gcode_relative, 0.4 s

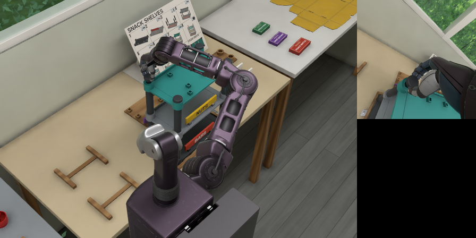R 511 -362 370, 3 1 -100, 97 -23 2, 26, tips 13 19 104, 20 58 106, 5 57 106, -8 35 47, -18 36 42. Base. Camera -429 447 1405, 49 -50 -71, -71 -70 1

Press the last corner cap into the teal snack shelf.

G91 G1 X-0.1 Y-0.2 Z-7.6 A-0.1 B0.2 C0.0 S11.0
